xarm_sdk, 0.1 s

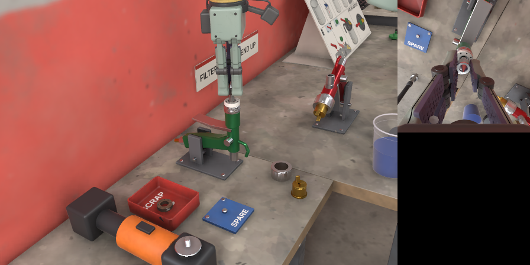R 782 122 204, 0 0 -100, 67 -74 0, 17. Camera 263 567 498, 71 -49 -50, -61 -79 -8
arm.set_servo_cartesian([781.9, 122.4, 204.0, -179.8, -0.1, 41.9])
arm.set_gripper_position(120)

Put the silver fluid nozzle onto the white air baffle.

arm.set_servo_cartesian([781.9, 122.4, 200.0, -179.8, -0.1, 41.8])
arm.set_gripper_position(68)
